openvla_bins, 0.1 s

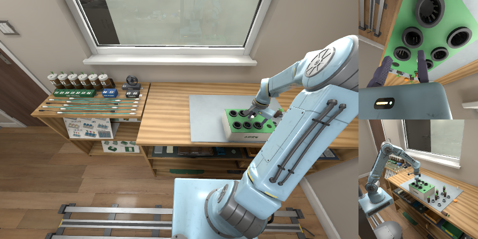R 394 -14 701, -1 64 77, -71 -55 44, 58. Base. Camera 698, 0 -63 -78

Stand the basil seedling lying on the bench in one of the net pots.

139 131 127 127 119 117 164 128 128 128
